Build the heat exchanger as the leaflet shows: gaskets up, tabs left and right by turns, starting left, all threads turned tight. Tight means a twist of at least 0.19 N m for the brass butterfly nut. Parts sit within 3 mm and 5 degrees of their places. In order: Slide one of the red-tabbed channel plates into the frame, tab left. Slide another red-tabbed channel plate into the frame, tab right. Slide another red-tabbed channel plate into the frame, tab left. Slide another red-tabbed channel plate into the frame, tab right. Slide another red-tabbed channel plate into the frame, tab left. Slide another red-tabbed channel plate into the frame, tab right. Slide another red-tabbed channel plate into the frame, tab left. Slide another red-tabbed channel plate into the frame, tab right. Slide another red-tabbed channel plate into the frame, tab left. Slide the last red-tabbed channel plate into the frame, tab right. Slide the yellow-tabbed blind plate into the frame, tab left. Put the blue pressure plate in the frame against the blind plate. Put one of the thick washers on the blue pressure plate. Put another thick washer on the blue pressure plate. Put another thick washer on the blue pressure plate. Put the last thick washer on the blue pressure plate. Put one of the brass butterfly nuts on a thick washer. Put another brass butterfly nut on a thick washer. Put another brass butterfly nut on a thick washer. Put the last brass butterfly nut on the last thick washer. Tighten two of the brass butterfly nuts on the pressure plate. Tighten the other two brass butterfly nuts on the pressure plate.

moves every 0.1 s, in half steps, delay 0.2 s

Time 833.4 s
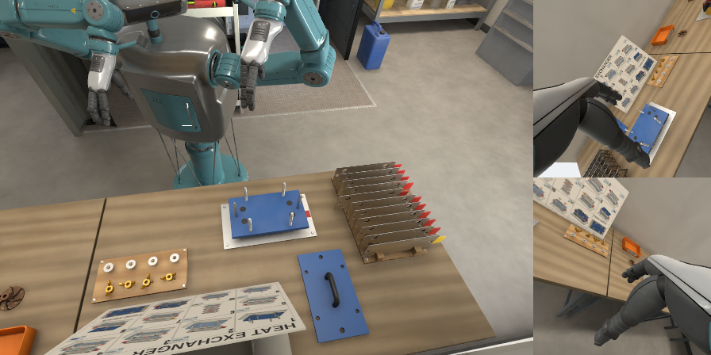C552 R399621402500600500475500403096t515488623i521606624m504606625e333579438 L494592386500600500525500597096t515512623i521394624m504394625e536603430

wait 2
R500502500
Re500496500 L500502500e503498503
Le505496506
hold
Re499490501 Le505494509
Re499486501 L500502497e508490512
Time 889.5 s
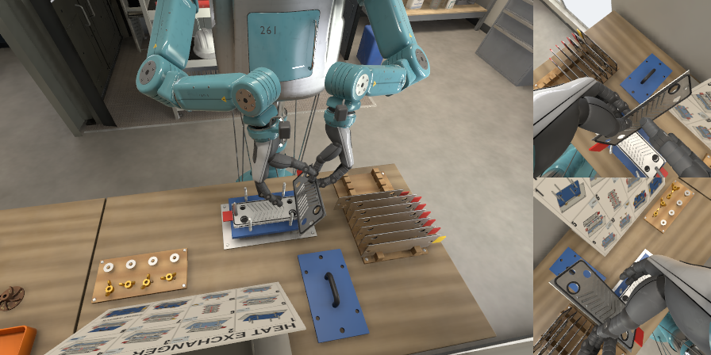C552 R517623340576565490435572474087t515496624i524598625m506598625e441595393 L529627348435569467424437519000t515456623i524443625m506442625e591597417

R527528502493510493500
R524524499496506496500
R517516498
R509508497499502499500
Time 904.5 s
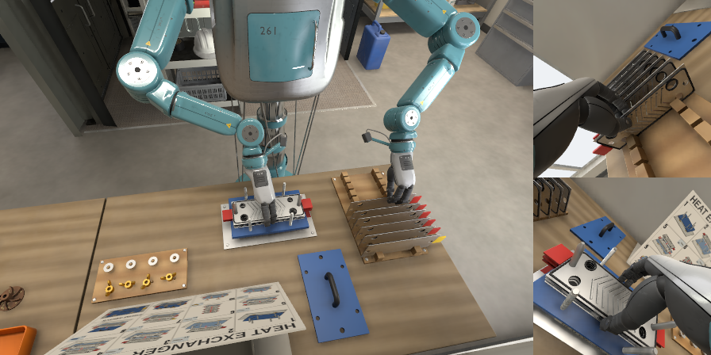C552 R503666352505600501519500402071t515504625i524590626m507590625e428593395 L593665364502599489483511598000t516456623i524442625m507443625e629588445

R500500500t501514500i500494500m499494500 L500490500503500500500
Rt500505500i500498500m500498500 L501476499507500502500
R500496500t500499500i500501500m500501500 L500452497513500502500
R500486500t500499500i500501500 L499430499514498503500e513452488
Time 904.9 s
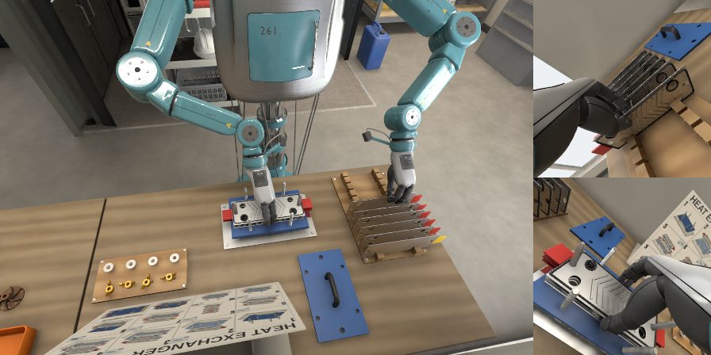C552 R503666352505600501519500402072t515504625i524591625m506590625e428593395 L593663364502600491483509598000t516456623i523442625m507443625e630586444

R500458500501502499500t500498500i500502500m500502500 L492408497511496506500
R501432499503504497500t500498500i500502500m500503500 L482398495508490509500
R504418496506516492500t500494500i500505500m500506500 L454414489508474520500
R506418489512530486500i500505500m500505500e498468486 L427440481508456531500
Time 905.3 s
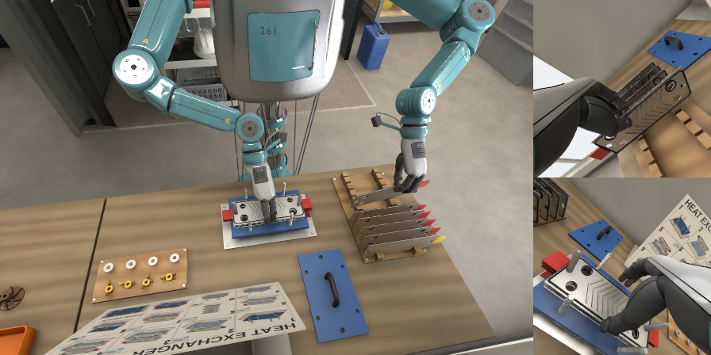C552 R503657352506600502517500401076t515501625i524593625m507593625e426590394 L591645363497600499479500598000t516456623i523442625m507443624e632577443

R510432482520546478500e509478486 L405462475509444538500
R515448478525558471500e516492491 L395472473509438541500
R516458479528564468500e520502495 L390478474509436544500
R516460479526566467500e520502495 L390478477509436544500
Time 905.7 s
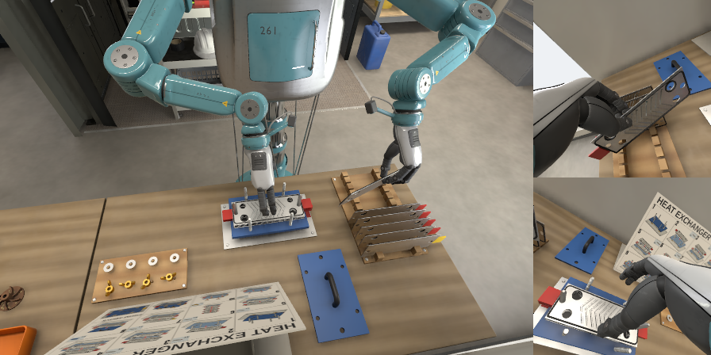C552 R505644350520598509492511401086t515496625i524598625m507597625e427586392 L575636359475597500451487586000t516456623i523442625m507443624e627577435

R518460481526566467500 L390478477510436546500
R518460481528564468500 L390480477509436547500e426524454
R518460481528564468500 L393480477509436544500e426522460
R516460482526564467500 L400480482507442540500t500487495i499508497m499506497e426522465
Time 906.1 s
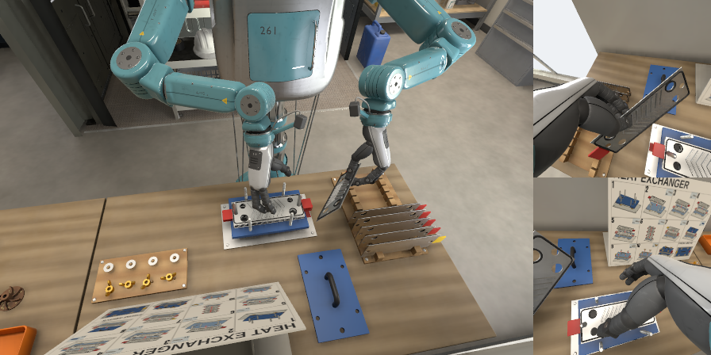C552 R511633345551585511450540423087t515496625i524598625m507597625e432587390 L547630352445582485424457549000t516456623i523442625m507443624e609584420

R516462485525562468500 L424486486505456531500
R516466485523558472500 L452490490502472520500
R514474489519544479500 L479494495501486510500
R510484493512528486500
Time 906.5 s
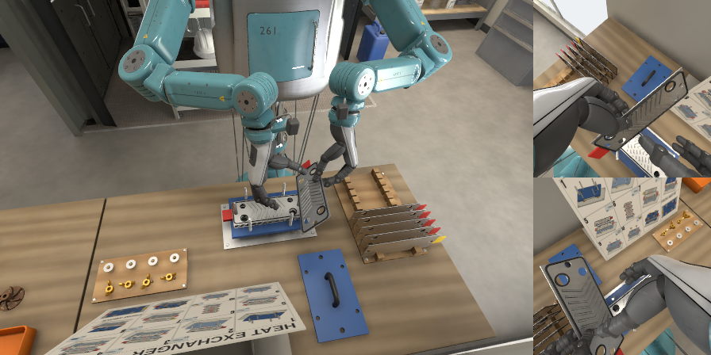C552 R514626341570572499435563456087t515496625i524598625m507597625e435587390 L531627349435570469424439522000t516456623i524442625m506443624e598588415

R504492496504514493500
hold
hold
L500500500
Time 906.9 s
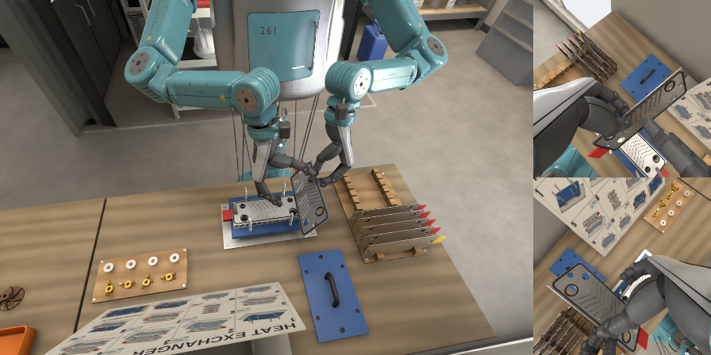C552 R516622340575566491435571474087t515496625i524598625m507597625e438588390 L529626348435568467425437519000t516456623i524442625m506444624e596589415

hold
R504504502500500500500
R511510503500502500500
R521520502500504500500
R528526504501506499500
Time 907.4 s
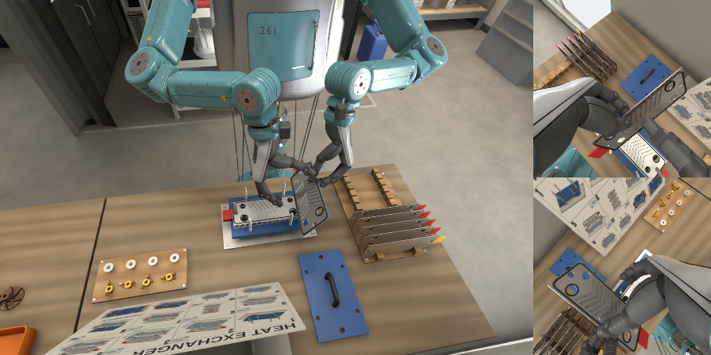C552 R517623340575566491435571474087t515496625i524598625m507597625e439589390 L529626348435568467425437520000t516456623i524442625m506444624e596589415

R530526502
R524522499500502500500
R516516499
R510510499
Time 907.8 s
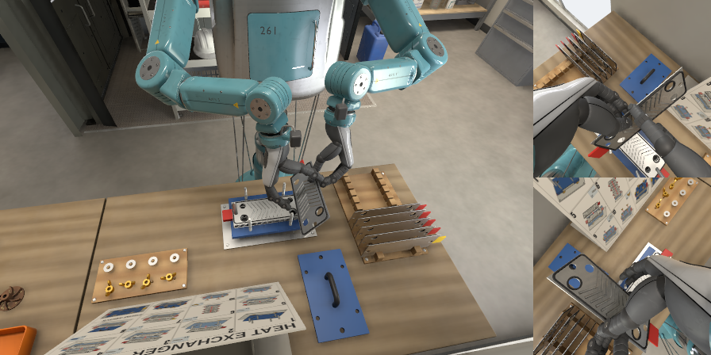C552 R523629340575565489434571476087t515496625i524598625m507597625e444591390 L529626348435568467425437520000t516456623i524442625m506444624e596589415

Lt501486494m500505498
hold
hold
hold
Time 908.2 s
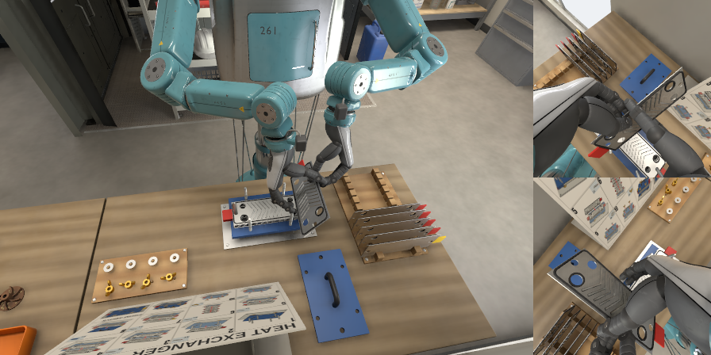C552 R524630340575565489434571476087t515496625i524598625m507597625e445591390 L529626348435568467425437520000t516456623i524442625m507443624e596589415

R500498500497502500500
R500498500497504500500t500502500i500498500m500497500
Rt500508500i500492500m500491500
Rt500511500i500488500m500488500
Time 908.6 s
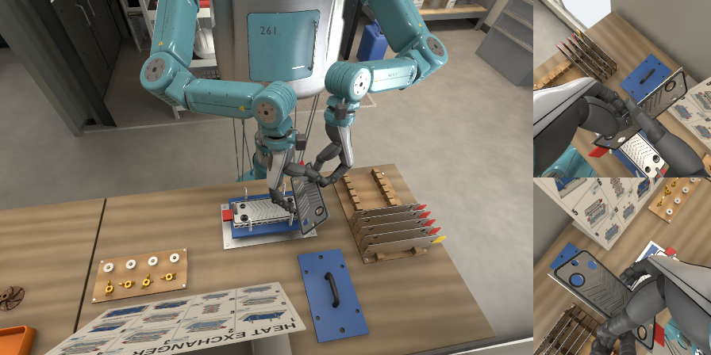C552 R524630340575565487434571476085t515497625i524597626m507597625e445592390 L529626348435568467425437520000t516456623i524442625m507443624e596589415

Rt500502500i500499500m500499500
Rt500507501i500499501m500498500
Rt500515501i499496501m500494500
Rt501518500i499492500m500491499
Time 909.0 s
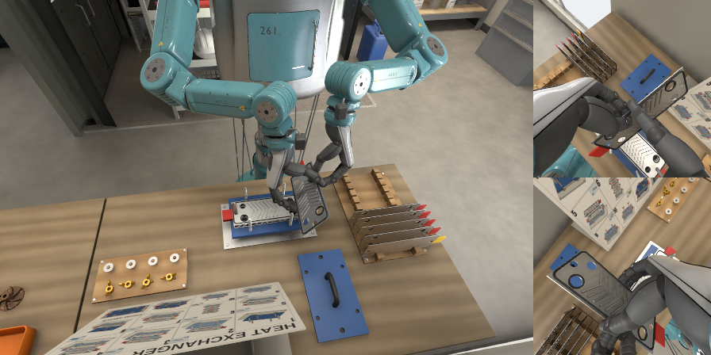C552 R524630340575565487434571477074t515503625i524592626m507591625e445592390 L529626348435568467425437520000t516456623i524442625m507443624e596589415

hold
Ri500491500m500490499
Rt500516499
hold
hold
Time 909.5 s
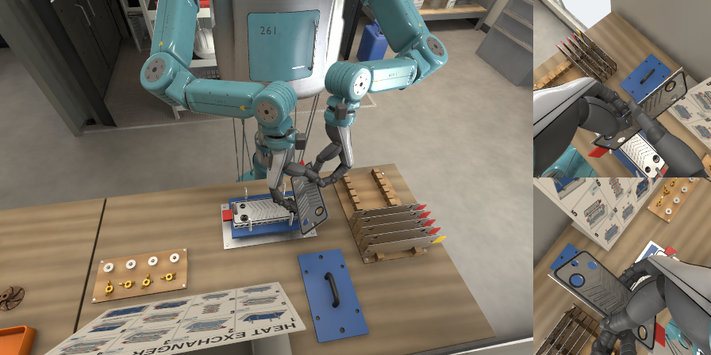C552 R524630340575565487434571477071t516505625i524591626m507591625e445592390 L529626348435568467425437520000t516456623i524442625m507443624e596589415

hold
L500502500t500490496i499506498m499504499
Lt500496499i500502499m500501500
Lt500501500i500499500m500499500
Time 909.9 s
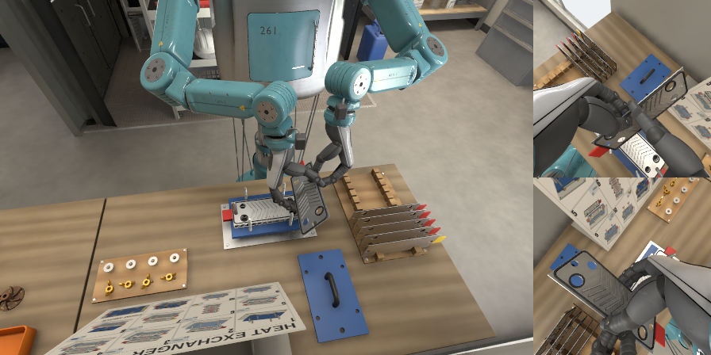C552 R524630340575565487434571477071t515504625i524590626m507590625e445592390 L529627348435568467425437520000t516456623i524442625m507443624e596589415

L500498500t500501500i500498500
Lt500502500i500498500m500498500
L501498501t500502500i500498500m500498500
R499500501 L510490505t500502500i500498500m500497500
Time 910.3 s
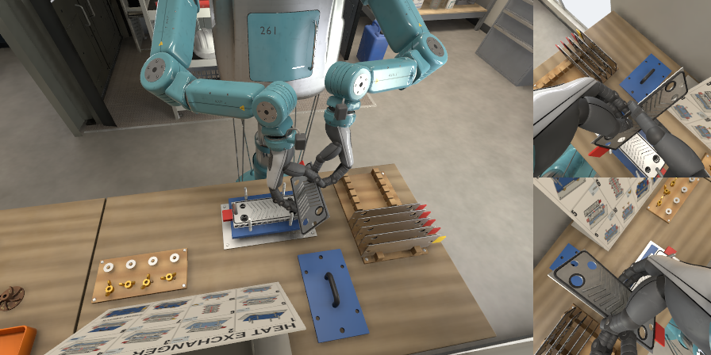C552 R524630340575565487434571477071t515504625i524590626m507590625e445592390 L529626348435568467425437520003t516459624i524440625m507441625e596589415

R497500503499498501500 L522480509500500497500
R491504505496490507500 L542478515497508491500t500503500m500500499
R486508508493478513500e483490497 L560484517495518483500t500505500i500501500m500501500
R480514511485460522500e479486495 L579502514491532470500t500505500
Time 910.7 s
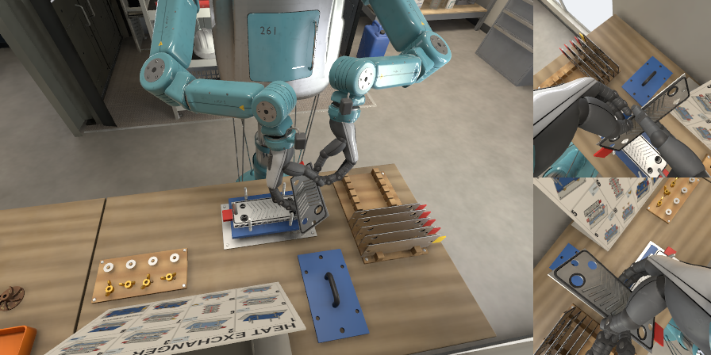C552 R524630340574566487434570475071t515504625i524590626m507590625e445592391 L532624349435569467424438520007t515460624i524438625m507439625e598588415

R477518513479446531500e476484495 L587522508487544460500t500504501m500500501
R473520515476438533500 L592536507484552451500
R474520516476434536500 L592540507483554450500t500502500e558480538
R474522519476434536500 L592540507483554450500t500501500e557480543
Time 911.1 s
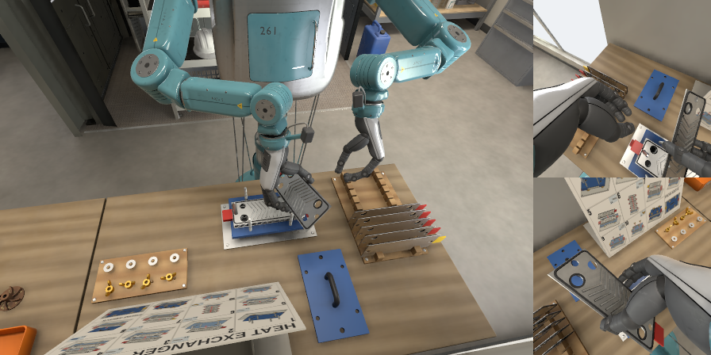C552 R518634344561579502437550441071t515504625i524590626m507590625e439589389 L552627353449583478421465550012t515466624i524439625m507439625e613584423

R474520519476434536500t502517500 L593542508483554450500e552484547
R473522520476434536500 L593544508483554447500
R473522520476434536500 L590544508483554447500
R474522522476434536500 L589546510483554450500
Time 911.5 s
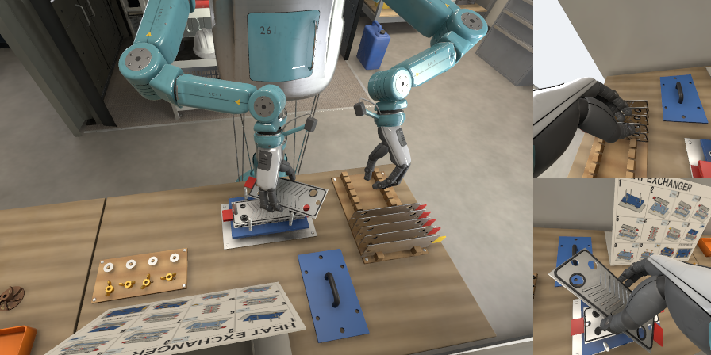C552 R511640348534594510465522409071t516504625i524590626m507590625e434585389 L573637355476595482441500581013t515467624i524439625m507439625e624580432

R477524522478436535500 L583550509484550454500
R480530519481448529500e482492501 L565562508488538464500
R485534514485460522500e490496501 L544570506492526477500e505516517
R490530507493478513500 L521560502496512487500
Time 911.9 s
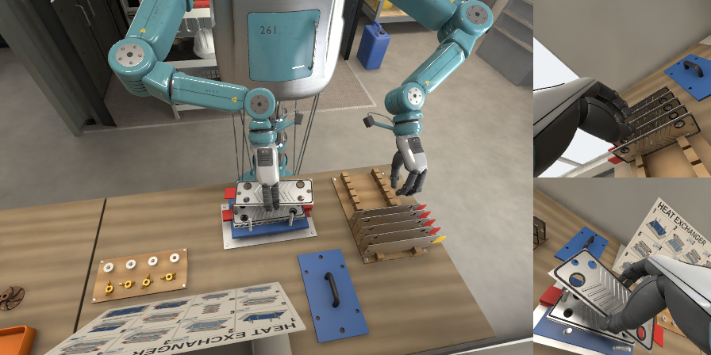C552 R505646352506600503506502400071t516504625i524590626m507590625e429584390 L591648357501597476477523594013t515467624i524439625m507439625e631581443

R496524504498492504500 L507540499
L500522500500500500500
R501504501500500500500
hold
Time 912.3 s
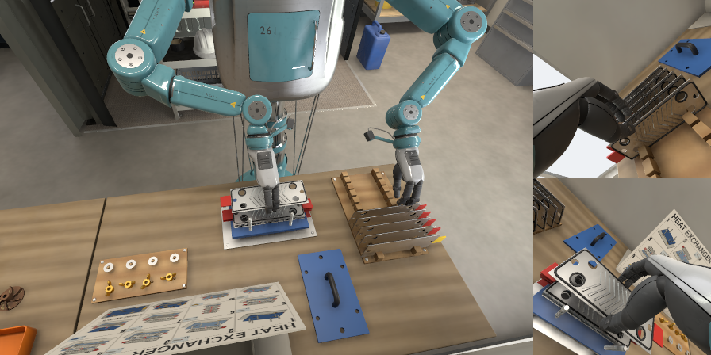C552 R503651353500600499516499401071t516504625i524590626m507590625e429585390 L594658357505597475484526595013t515467624i524439625m507439625e630584443

hold
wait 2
R499500499500498503500t500517499m499491499 L499506501
R500502497 L499516501
R500510497500498503500 L500526503
